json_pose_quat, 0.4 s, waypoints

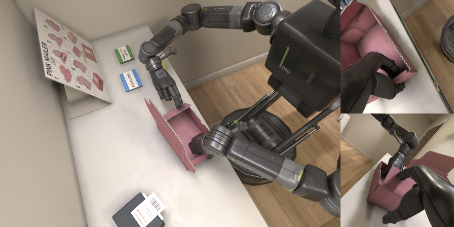R 502 -201 77, 5 58 -81, 6 81 58, 95, tips 15 -7 124, 24 103 125, 7 104 125, -10 40 66, -22 39 60. L 506 33 18, 1 33 -94, 1 94 33, 5, tips 16 -35 124, 23 -55 123, 5 -55 122, -10 -43 56, -22 -42 51. Base. Camera 731 202 781, -23 -45 -86, -85 52 -5
{"right": {"position": [0.502, -0.201, 0.077], "rotation": [0.017, 0.036, 0.951, 0.307], "gripper": 0.095, "thumb": [0.015, -0.007, 0.124], "index": [0.024, 0.103, 0.125], "middle": [0.007, 0.104, 0.125], "ring": [-0.010, 0.040, 0.066], "little": [-0.022, 0.039, 0.060]}, "left": {"position": [0.506, 0.033, 0.018], "rotation": [0.004, 0.006, 0.986, 0.168], "gripper": 0.005, "thumb": [0.016, -0.035, 0.124], "index": [0.023, -0.055, 0.123], "middle": [0.005, -0.055, 0.122], "ring": [-0.010, -0.043, 0.056], "little": [-0.022, -0.042, 0.051]}, "base": [0.000, 0.000, 0.000]}

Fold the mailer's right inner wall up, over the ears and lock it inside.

{"right": {"position": [0.504, -0.191, 0.079], "rotation": [0.016, 0.032, 0.954, 0.298], "gripper": 0.052, "thumb": [0.016, 0.023, 0.126], "index": [0.023, 0.087, 0.128], "middle": [0.007, 0.088, 0.126], "ring": [-0.010, 0.040, 0.061], "little": [-0.020, 0.039, 0.055]}, "left": {"position": [0.505, 0.033, 0.014], "rotation": [0.000, 0.003, 0.985, 0.175], "gripper": 0.000, "thumb": [0.019, -0.064, 0.111], "index": [0.021, -0.045, 0.120], "middle": [0.005, -0.047, 0.119], "ring": [-0.011, -0.043, 0.056], "little": [-0.021, -0.041, 0.052]}}
